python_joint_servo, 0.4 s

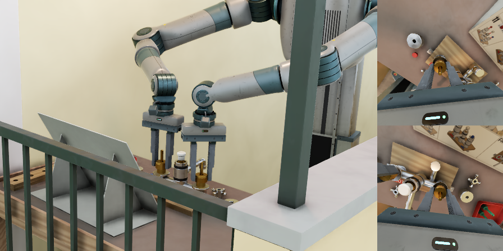R joints 56 53 -79 101 -114 77 -134, 552 -345 91, 1 0 -100, 3 -100 0, 39. L joints 72 -12 -103 58 -101 73 -67, 582 -183 91, 0 0 -100, 62 -78 0, 39. Torso joints 898. Base. Camera 2038 576 701, -84 -47 -26, -50 87 4
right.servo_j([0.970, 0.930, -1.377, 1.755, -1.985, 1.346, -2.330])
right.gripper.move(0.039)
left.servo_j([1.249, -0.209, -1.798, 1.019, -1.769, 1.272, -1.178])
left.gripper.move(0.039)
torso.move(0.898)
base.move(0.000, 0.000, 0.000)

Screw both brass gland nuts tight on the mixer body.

right.servo_j([0.918, 0.922, -1.301, 1.755, -2.006, 1.385, -1.745])
right.gripper.move(0.026)
left.servo_j([1.274, -0.218, -1.845, 1.011, -1.718, 1.242, -2.214])
left.gripper.move(0.026)
